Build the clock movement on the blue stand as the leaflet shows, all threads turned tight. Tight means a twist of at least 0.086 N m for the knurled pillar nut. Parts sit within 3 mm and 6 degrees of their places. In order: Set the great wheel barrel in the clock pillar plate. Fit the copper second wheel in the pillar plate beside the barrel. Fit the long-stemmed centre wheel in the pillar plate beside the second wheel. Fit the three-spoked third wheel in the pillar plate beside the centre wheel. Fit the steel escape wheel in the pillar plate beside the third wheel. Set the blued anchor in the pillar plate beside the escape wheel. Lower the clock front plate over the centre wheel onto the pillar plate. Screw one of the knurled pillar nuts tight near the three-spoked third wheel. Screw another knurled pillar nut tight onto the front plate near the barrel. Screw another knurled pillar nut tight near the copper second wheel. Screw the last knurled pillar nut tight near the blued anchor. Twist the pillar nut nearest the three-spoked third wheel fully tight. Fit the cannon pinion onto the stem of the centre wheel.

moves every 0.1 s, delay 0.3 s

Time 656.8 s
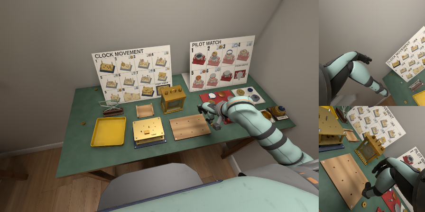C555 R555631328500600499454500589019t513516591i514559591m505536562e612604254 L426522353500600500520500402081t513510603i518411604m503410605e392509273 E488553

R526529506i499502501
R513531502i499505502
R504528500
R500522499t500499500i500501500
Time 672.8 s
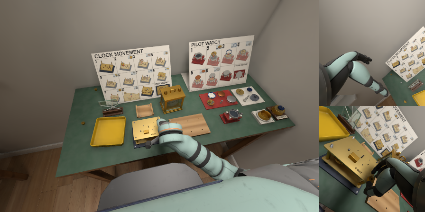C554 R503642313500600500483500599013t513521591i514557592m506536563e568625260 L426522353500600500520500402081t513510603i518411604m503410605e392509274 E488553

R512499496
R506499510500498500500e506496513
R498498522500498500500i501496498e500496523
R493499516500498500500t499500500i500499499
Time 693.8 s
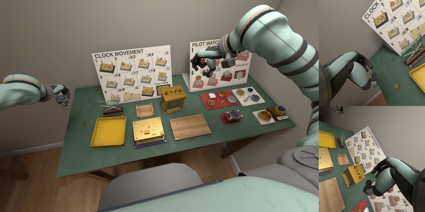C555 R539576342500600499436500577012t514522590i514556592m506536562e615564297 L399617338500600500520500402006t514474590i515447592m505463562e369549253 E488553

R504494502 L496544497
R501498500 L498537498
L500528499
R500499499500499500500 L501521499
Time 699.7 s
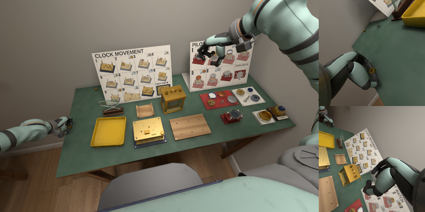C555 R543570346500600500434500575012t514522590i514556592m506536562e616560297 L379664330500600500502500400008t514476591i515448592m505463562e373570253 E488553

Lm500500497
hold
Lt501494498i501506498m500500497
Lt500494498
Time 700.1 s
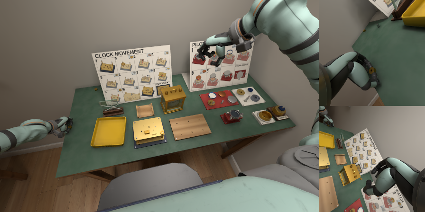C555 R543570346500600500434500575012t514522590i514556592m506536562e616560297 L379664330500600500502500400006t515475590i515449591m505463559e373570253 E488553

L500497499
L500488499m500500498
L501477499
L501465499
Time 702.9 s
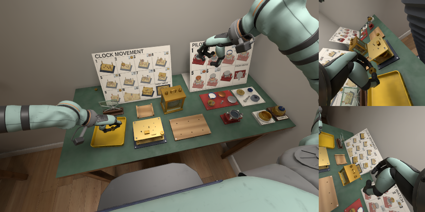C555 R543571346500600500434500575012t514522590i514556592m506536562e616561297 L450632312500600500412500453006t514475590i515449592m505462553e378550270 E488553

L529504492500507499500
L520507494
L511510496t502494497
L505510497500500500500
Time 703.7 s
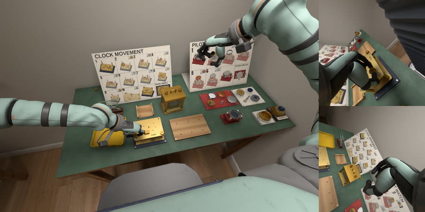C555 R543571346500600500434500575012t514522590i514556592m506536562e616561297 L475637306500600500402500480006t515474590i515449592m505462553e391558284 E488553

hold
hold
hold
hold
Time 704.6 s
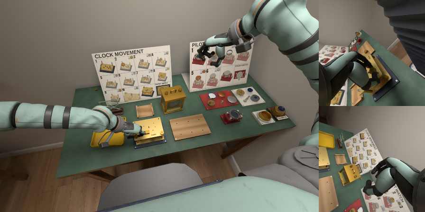C555 R543571346500600500434500575012t514522590i514556592m506536562e616561297 L475639306502600500402502480006t515474590i515449592m505462553e391560283 E488553

L500503498500501500500t500496499i501506497
L500503497499509500500
L500502499500519501500e513487515
L501501502501531502500e508516503
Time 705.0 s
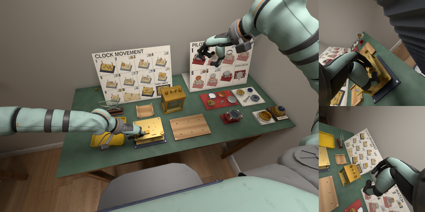C555 R543571346500600500434500575012t514522590i514556592m506536562e616561297 L476641307508600503402508481006t515474589i515449592m505462553e390563282 E488553

L501498499500543500500
L501497497499550499500
L501498498499551499500
L501498499500547499500e536504522
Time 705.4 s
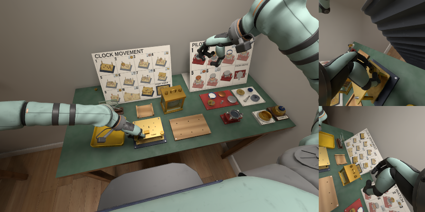C555 R543571346500600500434500575012t514522590i514556592m506536562e615561297 L476642307506600500401506516006t516475590i515450591m505462553e393563285 E488553

L501498499500539500500
R500498498 L501498498500524501500
L500498499
hold
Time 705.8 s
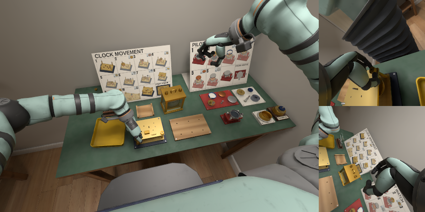C555 R543570346500600500434500575012t514522590i514556592m506536562e616560296 L476642306507600494437509577006t516475590i515450592m505462553e405569290 E488553

Lt499494497
Lt499495498i501504498
Lt499498499i500502499
Lt500501500i500499500
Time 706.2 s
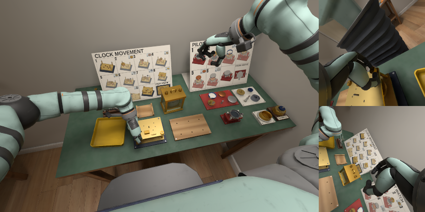C555 R543570346500600500434500575012t514522590i514556592m506536562e616560297 L476642306506600493448509585006t516475590i515450591m505462553e410569293 E488553

Lt500502500
Lt500503500i500498500
Lt500503500
Lt499503500i499497500
Lt499501500i499496500m500501503
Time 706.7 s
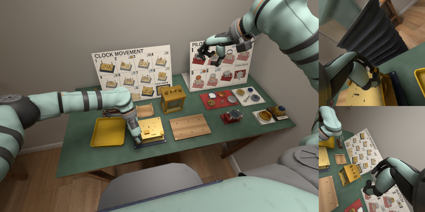C555 R543570346500600500434500575012t514522590i514556592m506536562e616560297 L476642306505600493448508585008t516476591i515448592m505462553e410569293 E488553

Lt499499500m500500505
L494497501503500502500t499499500m500500505
L490496504506499505500t499499500m500500505
L489497503505499504500m500500504
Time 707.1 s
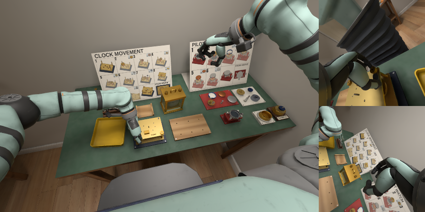C555 R543570346500600500434500575012t514522590i514556592m506536562e615560297 L476642306505600494448508585013t516479590i514445592m505462553e410569293 E488553

L490498499502499502500m500501504
L498499489501499500500i501504498
L508499479500499500500i501505498
L510499484500498500500
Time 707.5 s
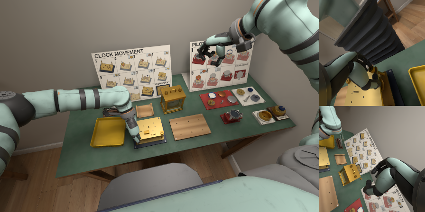C555 R543570346500600500434500575012t514522590i514556592m506536562e615560297 L473641307500600499447501585014t515478590i514440593m505463559e408566293 E488553

L508499497i500501500
L507499504500499500500i500499500
L509498506500499500500t497497499
L512498504500499499500t495497499
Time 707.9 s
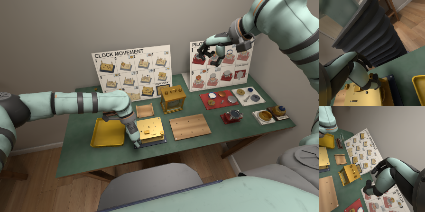C555 R543570346500600500434500575012t514522590i514556592m506536562e616560297 L475641302500600500445500584013t515479591i514443591m505464562e407566292 E488553

L513499502499499499500
L505499503499499500500t494494498
L492499506500499500500t496494497
L485499505501498500500t499497499e493496498
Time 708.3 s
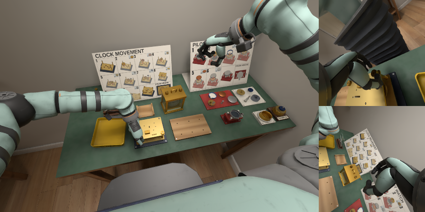C555 R544570346500600500434500575012t514522590i514556592m506536562e617560297 L478641304500600501443500582016t518481592i514443591m505464562e410567294 E488553

L484499502t501501500
L485499500500499500500t502502501
L489499498500499500500i500502500
L500499489500498500500
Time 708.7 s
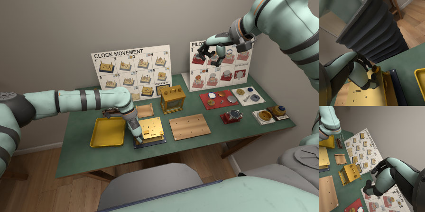C555 R543570346500600500434500575012t514522590i514556592m506536562e615560296 L475641307500600500442500581010t512476590i514443591m505464562e408567293 E488553

L511499480i501506499
L512499485500499500500i500502500
L508498498500499500500
L507499504500499500500i500499500
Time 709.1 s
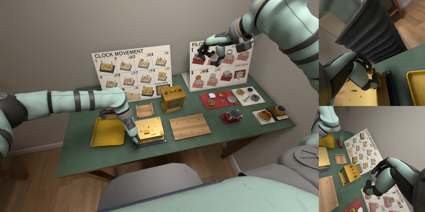C555 R543570346500600500434500575012t514522590i514556592m506536562e616560297 L473641305500600500440500580012t514478590i514442592m505464562e405566292 E488553

L508499506500499500500t497497499
L511499506500499500500t495497499
L514499504500499500500t494496499
L506499505500499500500t493495498
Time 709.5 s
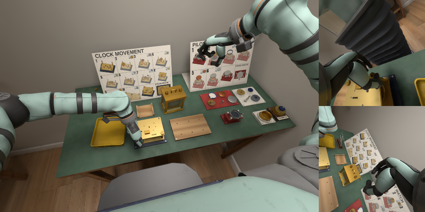C555 R543570346500600500434500575012t514522590i514556592m506536562e616560297 L477641303500600500438500579014t519480591i514444592m505464562e407566293 E488553

L493498505500499500500t495494497
L485498504t498497498
L483499501500498500500t501500500
L485499499t502502501
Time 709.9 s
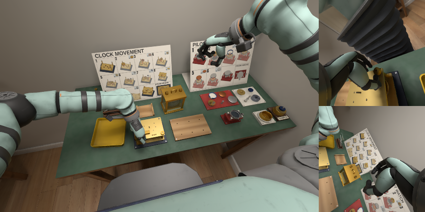C555 R543570346500600500434500575012t514522590i514556592m506536562e616560296 L479641305500600500437500578013t514479591i515443591m505464562e410567293 E488553

L489499497500499500500t502502501
L500500489500499500500i500504499e496497498
L512500481500499500500i500505499
L513498487500499500500i500502500
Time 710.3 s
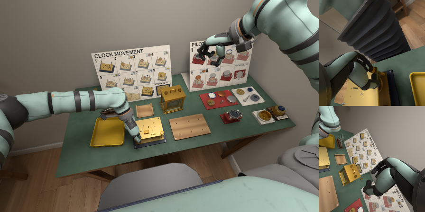C555 R543570346500600500434500575012t514522590i514556592m506536562e615560297 L473641307500600500435500576012t513476590i514441592m505464562e405567292 E488553

L508498498500498500500
L506499505i500499500
L507499507500499499500t497497499
L511498506t495497499
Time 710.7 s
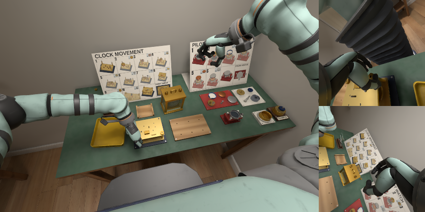C555 R543571346500600500434500575012t514522590i514556592m506536562e616561296 L476642302500600500434500575014t516480591i514444591m505464562e405566291 E488553

L513499505500499500500
L505499505t493495498
L493498505501499500500t494494497
L486498503501498500500t498497499
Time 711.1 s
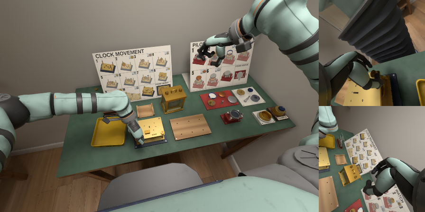C555 R544570346500600500434500575012t514522590i514556592m506536562e617561297 L478642304500600500432500573015t520481591i514443592m505464562e408567293 E488553

L484499499t501500500
L485499498500499500500
L489499497500499500500t502502501i500501500
L501500489500498500500
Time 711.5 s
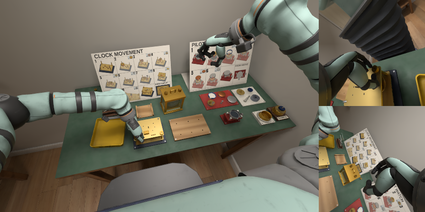C555 R543571346500600500434500575012t514522590i514556592m506536562e615560296 L476642307500600500431500572011t512477590i514443592m505464562e405567291 E488553

L513500481i501505499
L514499488500499500500i500502499e506498504
L508498500500499500500
L506498505500499500500t499498499
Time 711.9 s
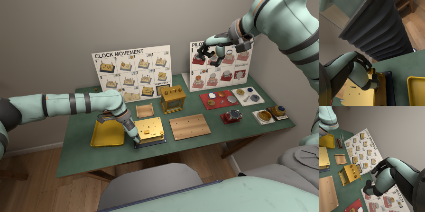C555 R543570346500600500434500575012t514522590i514556592m506536562e616561297 L473642305500600500429500570012t514478591i514442592m505464562e402567290 E488553

L507498507500499500500t497497499
L510498508500499500500t495496498
L512499506500499500500
L504499505500499500500t493494497
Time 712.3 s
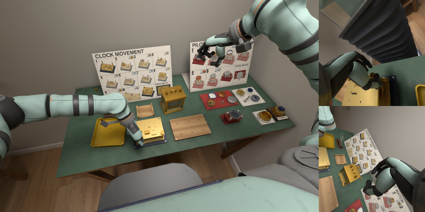C555 R543571346500600500434500575012t514522590i514556592m506536562e616561297 L477642303500600500428500569014t518480591i514444591m505464562e405567291 E488553

L493498504500499500500t495494497
L485498502501498500500t497495498
L484498499t501500500
L485499497500499500500t502502501
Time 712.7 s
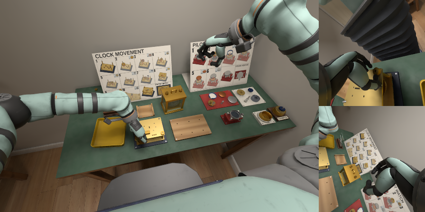C555 R543571346500600500434500575012t514522590i514556592m506536562e617561296 L479642306500600499427500568014t515481592i514444591m505464562e407567292 E488553

L489500496500499500500t503503501i500501500
L501500490500498500500
L514500483i501504499
L515499488500499500500
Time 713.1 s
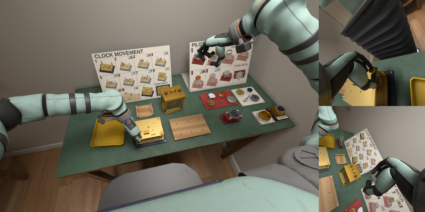C555 R543571346500600500434500575012t514522590i514556592m506536562e615561297 L473642307500600500425500566011t512476589i514441592m505464562e401567290 E488553

L508498500500499500500
L505498506
L506498507500499500500t496497500
L505498506
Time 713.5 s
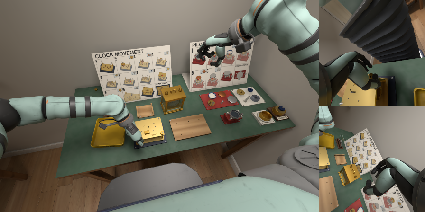C555 R543571346500600500434500575012t514522590i514556592m506536562e616561296 L476642302500600500424500565013t516479591i515443591m505464562e402567289 E488553

L505499503
Lt493495498
Lt495494497
hold
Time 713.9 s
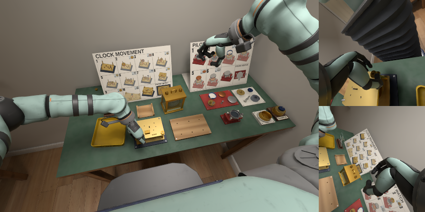C555 R544570346500600500434500575012t514522590i514556592m506536562e616561297 L478642305500600500423500563015t518481592i515444591m505464562e404567291 E488553

Lt499494497
Lt501494497
L500498497t503494497
Lt504494497
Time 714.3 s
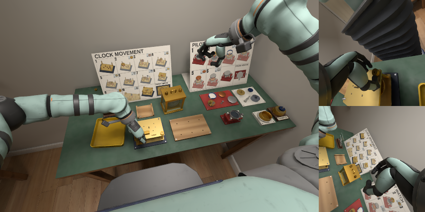C555 R543571346500600500434500575012t514522590i514556592m506536562e616560296 L478642305500600500423500563014t511480591i515444591m505464562e404567290 E488553

L503498498500499499500t505494497
L507498500t506494497
L501498502500498500500t506494497
L489498504t505495498
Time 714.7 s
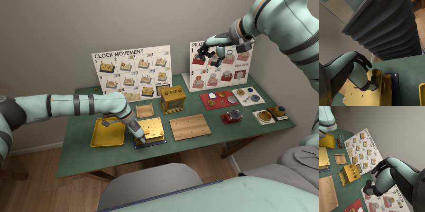C555 R543571346500600500434500575012t514522590i514556592m506536562e616560296 L478642305500600500423500564013t509479591i515444591m505464562e404567290 E488553

L482498502t505497499e490495496
L481498498500498500500t505499500
L485499496t502502501
L489499496501499500500t499504502i500501500
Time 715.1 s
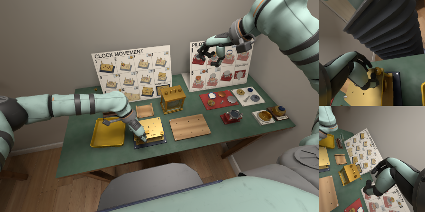C555 R543571346500600500434500575012t514522590i514556592m506536562e615561296 L478642307500600500422500562008t512474588i515444591m505464562e404568291 E488553

L500499491501499500500t497505502
L513500484500498500500i500504499
L516499488
L509498499500499500500
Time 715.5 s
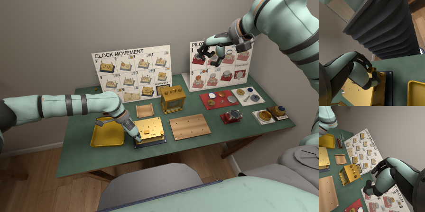C555 R543570346500600500434500575012t514522590i514556592m506536562e615560297 L472642306500600500420500560010t517475589i514440592m505464562e400566289 E488553

L505499506500499500500
L505499508500499500500
L508499509500499500500t495498500
L511499509500499500500
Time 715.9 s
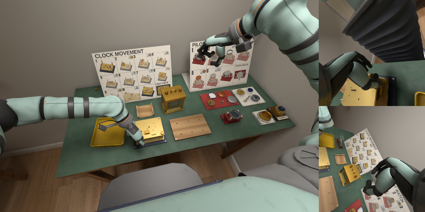C555 R543570346500600500434500575012t514522590i514556592m506536562e616560297 L477642302500600500419500559013t517479591i514443591m505464562e401566289 E488553

L505499508500499500500t490496499
L495499505500499500500t492494497
L487498501500499500500t495495497
L484498496500498500500t500499499
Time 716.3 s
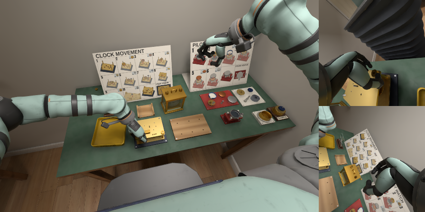C554 R544570346500600500434500575012t514522590i514556592m506536562e617561298 L479642306500600500418500557015t521482592i514443591m505464562e405567291 E488553

L485499494t502501500
L488499495500499500500t503502501
L500500491500499500500e499497500
L515500486500498500500
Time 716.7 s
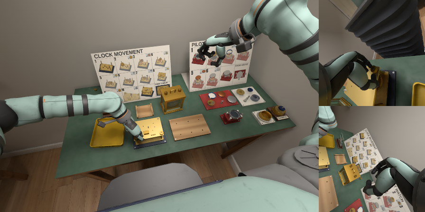C555 R543570346499600500434500575012t514522590i514556592m506536562e615560296 L474642306500600500416500555010t511476589i514443591m505464562e399567288 E488553

L517498490
L509498499500499500500
L505498505
L505499508500499500500t497498499
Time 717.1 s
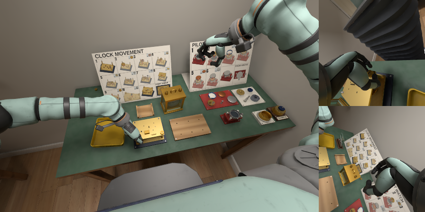C555 R543571346500600500434500575012t514522590i514556592m506536562e616561297 L475642303500600500415500553012t514478590i514443591m505464562e399566288 E488553

L507499509500498500500t495498499
L511499509
L505499508t491496498
L494499505500499500500t492494497
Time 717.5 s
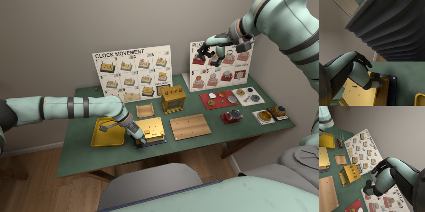C555 R543570346500600500434500575012t514522590i514556592m506536562e616561297 L478642304500600500415500552014t519480591i514443591m505464562e402566290 E488553

L487499500t495495497
L485498495501499500500t500499500
L486498494501499500500t502501501
L488499494500498500500
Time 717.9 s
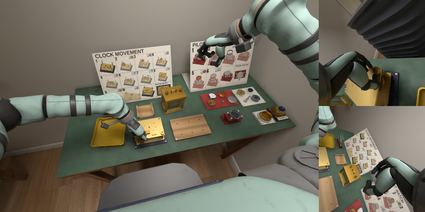C555 R543571346500600500434500575012t514522590i514556592m506536562e616561296 L477642307500600499413500550012t513478590i514443591m505464562e402567289 E488553

L500500491t502501501
L516500486500499500500e507499506
L518499491e510499508
L509498501500499500500
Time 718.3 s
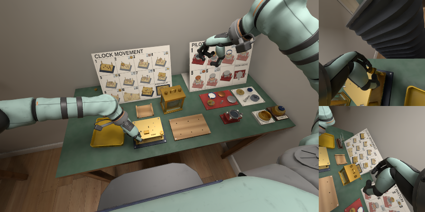C555 R543570346500600500434500575012t514522590i514556592m506536562e615561297 L472642306500600500412500548013t513477590i514440592m505464562e396566287 E488553

L504498506500498500500
L504499508t497498499
L506499510500499499500t495497498
L510499510500499499500
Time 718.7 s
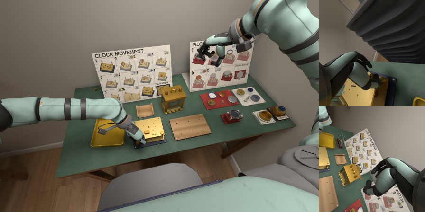C555 R543570346500600500434500575012t514522590i514556592m506536562e616560297 L477642302500600500412500547014t517480591i514443591m505464562e399565288 E488553

L504499508500499500500t491495497
L494499503500499501500t493494497
L486499498500498501500
L485498494t501500500
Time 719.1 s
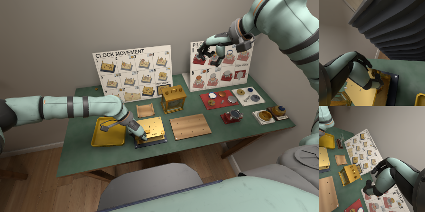C555 R544570346500600500434500575012t514522590i514556592m506536562e617560297 L479642307500600500410500544016t518482592i514443591m505464562e402566290 E488553

L487498493500499499500t502501501
L488499494t503502501
L501500491500499500500
L517500488
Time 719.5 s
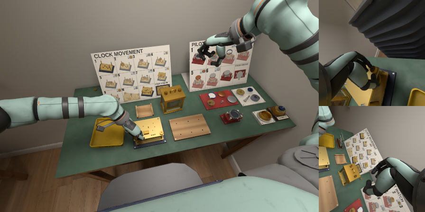C555 R543570346499600500434500575012t514522590i514556592m506536562e615560296 L474642306500600500409500543010t512476589i514443591m505464562e397566287 E488553

L519499492500498500500
L509498501e506497505
L503498506500499500500
L502498509500499500500t496498500
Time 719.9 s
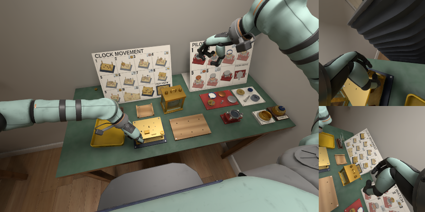C555 R543570346500600500434500575012t514522590i514556592m506536562e616560297 L474642304500600500409500541012t514478590i514443592m505464562e397566287 E488553

L505499510500499500500
L509499511501499500500
L504499508500499500500t493496498
L493499503500499500500t492494497
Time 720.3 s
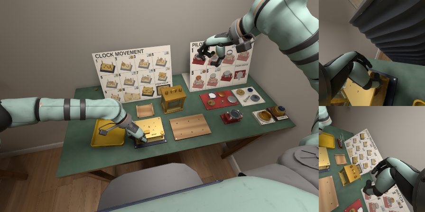C555 R543570346500600500434500575012t514522590i514556592m506536562e616561297 L478642304500600500408500539014t519480591i514443591m505464562e399565289 E488553

L486499498500498500500t496495497
L485498493t500499499
L487498492500499500500t503501500
L489499492500499500500t503502501
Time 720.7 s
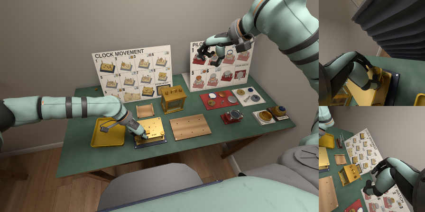C555 R543571346500600500434500575012t514522590i514556592m506536562e616560296 L477642307500600500407500537012t513478591i514443591m505464562e399566287 E488553

L501500491500499500500
L518500489500498500500
L519499493
L509498502500499500500
